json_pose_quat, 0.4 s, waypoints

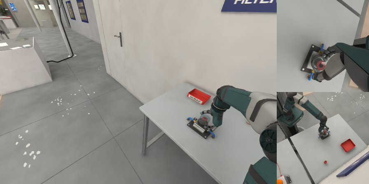R 585 65 89, 40 44 -80, -54 -59 -60, 66, tips 16 8 125, 21 89 125, 3 87 125. Base. Camera 15 215 626, 69 39 -60, 49 -87 0
{"arm": {"position": [0.585, 0.065, 0.089], "rotation": [0.295, -0.885, 0.343, -0.112], "gripper": 0.066, "thumb": [0.016, 0.008, 0.125], "index": [0.021, 0.089, 0.125], "middle": [0.003, 0.087, 0.125]}, "base": [0.000, 0.000, 0.000]}

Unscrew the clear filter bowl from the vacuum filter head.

{"arm": {"position": [0.590, 0.064, 0.090], "rotation": [0.316, -0.942, -0.105, 0.036], "gripper": 0.052, "thumb": [0.015, 0.017, 0.125], "index": [0.021, 0.080, 0.125], "middle": [0.004, 0.082, 0.125]}, "base": [0.000, 0.000, 0.001]}
